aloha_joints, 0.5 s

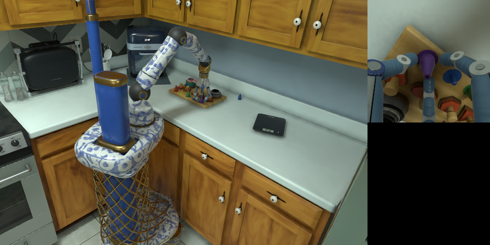R joints 40 33 20 99 -13 50 -93, 494 -196 56, 1 2 -100, 20 98 2, 36, tips 0 -26 146, 22 13 147, -23 13 146. Torso joints 579. Base. Camera -1049 -700 795, 81 32 -50, 40 -92 4
[0.693, 0.580, 0.346, 1.730, -0.221, 0.872, -1.625, 0.25, 0.000, -0.026, 0.146, 0.022, 0.013, 0.147, -0.023, 0.013, 0.146, 0.579, 0.000, 0.000, 0.000]

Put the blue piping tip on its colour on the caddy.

[0.671, 0.572, 0.340, 1.588, -0.295, 0.939, -1.696, 0.26, 0.000, -0.026, 0.146, 0.023, 0.013, 0.147, -0.023, 0.014, 0.146, 0.579, 0.000, 0.000, 0.000]
